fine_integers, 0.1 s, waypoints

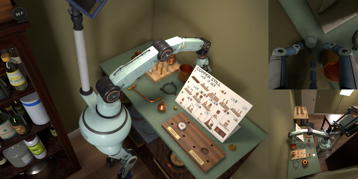R 690 -95 973, 6 -14 -99, -49 86 -15, 64, tips 0 -40 146, 35 20 146, -35 20 147. Base. Camera -386 -792 2157, 38 54 -75, 82 -57 0
69050,-9491,97337,-7953,30060,-2410,6379,0,-3956,14640,3468,1966,14632,-3480,2023,14684,0,0,0

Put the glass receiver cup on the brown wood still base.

69156,-10050,96038,-7857,30064,-2448,6362,0,-4062,14639,3499,1975,14637,-3421,1982,14714,-4,3,0
